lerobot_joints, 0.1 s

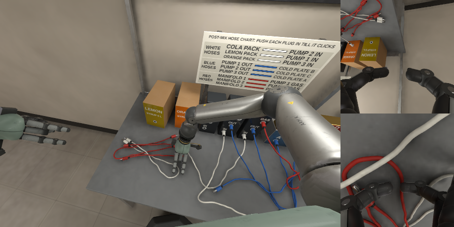R joints 79 28 -116 93 -52 -4 -15, 466 -97 1, -6 17 -98, -98 19 10, 10, tips 0 -16 128, 23 99 132, 0 12 127, -23 99 132. L joints 91 99 -83 124 -55 10 -5, 492 388 332, 54 -39 -74, 58 82 -1, 26, tips 0 23 129, 23 -102 129, 0 -21 130, -23 -103 129. Torso joints 811. Base. Camera 132 -8 736, 66 -9 -74, -13 -99 0
{"right_j1.pos": 79.1, "right_j2.pos": 27.7, "right_j3.pos": -115.8, "right_j4.pos": 93.3, "right_j5.pos": -52.0, "right_j6.pos": -3.8, "right_j7.pos": -15.0, "right_grip.pos": 8, "right_thumb_x.pos": 0.0, "right_thumb_y.pos": -15.7, "right_thumb_z.pos": 127.6, "right_index_x.pos": 23.0, "right_index_y.pos": 99.1, "right_index_z.pos": 132.3, "right_middle_x.pos": 0.0, "right_middle_y.pos": 11.6, "right_middle_z.pos": 126.9, "right_ring_x.pos": -23.0, "right_ring_y.pos": 99.4, "right_ring_z.pos": 132.0, "left_j1.pos": 91.0, "left_j2.pos": 98.8, "left_j3.pos": -83.2, "left_j4.pos": 123.6, "left_j5.pos": -54.8, "left_j6.pos": 10.4, "left_j7.pos": -5.1, "left_grip.pos": 20, "left_thumb_x.pos": 0.0, "left_thumb_y.pos": 22.7, "left_thumb_z.pos": 128.8, "left_index_x.pos": 23.0, "left_index_y.pos": -102.2, "left_index_z.pos": 129.3, "left_middle_x.pos": 0.0, "left_middle_y.pos": -20.6, "left_middle_z.pos": 130.3, "left_ring_x.pos": -23.0, "left_ring_y.pos": -102.9, "left_ring_z.pos": 128.7, "t1.pos": 811.3, "forward.pos": 0.0, "left.pos": 0.0, "turn_left.pos": 0.0}

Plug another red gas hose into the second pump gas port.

{"right_j1.pos": 78.8, "right_j2.pos": 27.6, "right_j3.pos": -115.9, "right_j4.pos": 93.0, "right_j5.pos": -51.9, "right_j6.pos": -3.8, "right_j7.pos": -15.1, "right_grip.pos": 17, "right_thumb_x.pos": 0.0, "right_thumb_y.pos": -19.6, "right_thumb_z.pos": 129.6, "right_index_x.pos": 23.0, "right_index_y.pos": 103.1, "right_index_z.pos": 128.3, "right_middle_x.pos": 0.0, "right_middle_y.pos": 20.5, "right_middle_z.pos": 132.4, "right_ring_x.pos": -23.0, "right_ring_y.pos": 103.5, "right_ring_z.pos": 128.0, "left_j1.pos": 91.0, "left_j2.pos": 98.7, "left_j3.pos": -83.2, "left_j4.pos": 123.5, "left_j5.pos": -54.8, "left_j6.pos": 10.4, "left_j7.pos": -5.1, "left_grip.pos": 21, "left_thumb_x.pos": 0.0, "left_thumb_y.pos": 22.7, "left_thumb_z.pos": 129.2, "left_index_x.pos": 23.0, "left_index_y.pos": -101.9, "left_index_z.pos": 129.7, "left_middle_x.pos": 0.0, "left_middle_y.pos": -20.5, "left_middle_z.pos": 130.3, "left_ring_x.pos": -23.0, "left_ring_y.pos": -102.2, "left_ring_z.pos": 129.0, "t1.pos": 811.0, "forward.pos": 0.0, "left.pos": 0.2, "turn_left.pos": 0.0}
